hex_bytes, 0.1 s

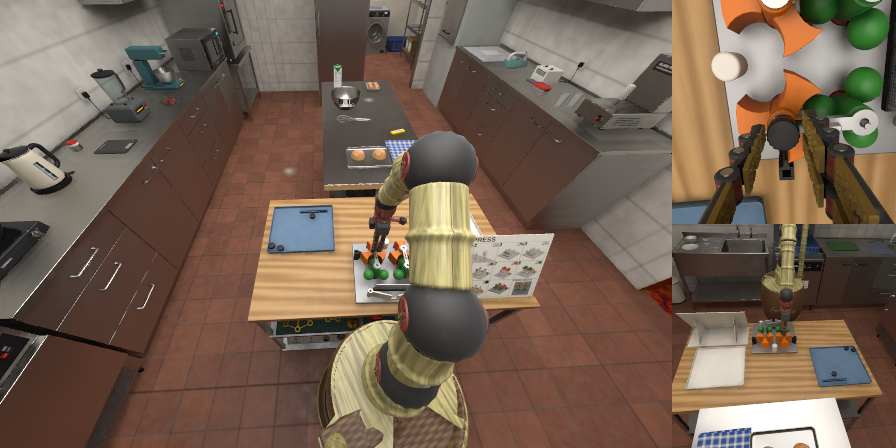R 178 828 551, 0 100 0, 0 0 -100, 37. Base. Camera 1792, 0 78 63, 100 0 0

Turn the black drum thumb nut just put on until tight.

80080080080A80556AB7C800800800
